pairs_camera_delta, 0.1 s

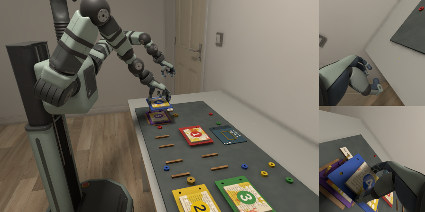R -3 -24 959, 3 92 39, 97 -11 20, 75, tips 12 -5 104, 20 82 105, 5 83 105, -9 36 47. L 58 -182 1284, 2 92 39, -98 9 -17, 17, tips 14 -19 90, 14 -60 91, 6 -36 63, -8 -34 56. Base. Camera 469, -2 -92 -39

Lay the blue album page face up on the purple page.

R: position x=-1 y=-1 z=+4 rotation rx=+0.0 ry=-0.1 rz=+0.0 grip=-15 thumb thumb_x=+0 thumb_y=+22 thumb_z=+1 index index_x=-1 index_y=-10 index_z=+1 middle middle_x=+0 middle_y=-10 middle_z=+0 ring ring_x=+0 ring_y=+0 ring_z=+1 | L: position x=+0 y=+0 z=+0 grip=+1 thumb thumb_x=+0 thumb_y=+0 thumb_z=+0 index index_x=+0 index_y=+0 index_z=+0 middle middle_x=+0 middle_y=+0 middle_z=+0 ring ring_x=+0 ring_y=+0 ring_z=+0 | base forward=+0 left=+0 turn_left=+0.0
